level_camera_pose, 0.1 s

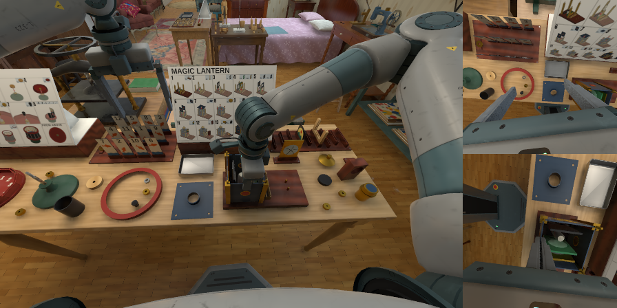R 48 469 270, 0 100 0, -3 0 100, 2. L -258 298 432, 0 100 0, 97 0 25, 128. Base. Camera 607, 0 76 65, 100 0 0
R512617317500600500497500600002 L435575358500600500597500525128 B500500500

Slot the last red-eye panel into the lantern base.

R512618317501600500497500600017
